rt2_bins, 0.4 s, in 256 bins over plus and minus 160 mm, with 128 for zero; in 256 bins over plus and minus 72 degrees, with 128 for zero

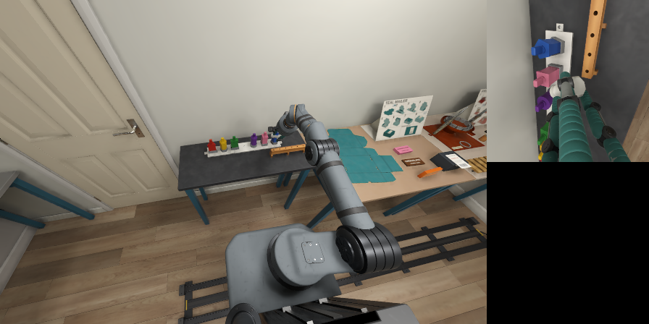R 710 -174 190, 47 0 -88, -59 -74 -32, 36. Base. Head -9 52. Camera 14 157 880, 61 -10 -79, -16 -99 0

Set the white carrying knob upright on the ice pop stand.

0 128 129 128 92 141 198 203 128 128 128 128 128
